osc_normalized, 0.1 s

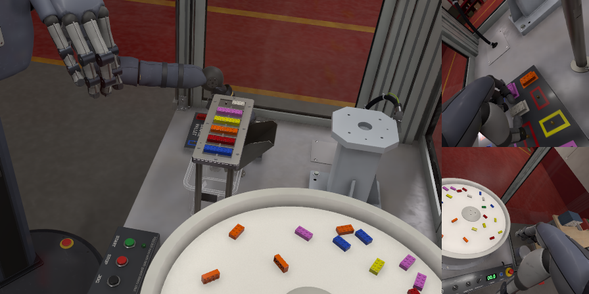R 610 -11 1381, 0 0 -100, 100 0 0, 96, tips 15 -12 123, 21 106 124, 4 106 125, -13 107 122, -28 104 102. L 285 658 738, -2 1 -100, -78 -63 0, 13, tips 17 -27 108, 17 -65 108, 6 -44 74, -10 -40 66, -22 -39 60. Base. Camera 1146 -297 1721, -55 56 -62, 68 73 6

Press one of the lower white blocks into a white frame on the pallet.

[0.000, 0.000, 0.000, 0.000, 0.000, 0.000, -1.00, 0.000, 0.000, 0.000, 0.000, 0.000, 0.000, 0.000, 0.000, 0.000, 0.000, 0.000, 0.000, 0.000, 0.000, 0.000, -0.001, 0.004, 0.060, -0.002, 0.002, -0.015, 0.68, 0.004, -0.041, -0.010, 0.000, 0.000, 0.000, 0.000, 0.000, 0.000, 0.000, 0.000, 0.000, 0.000, 0.000, 0.000, 0.000, 0.000, 0.000]
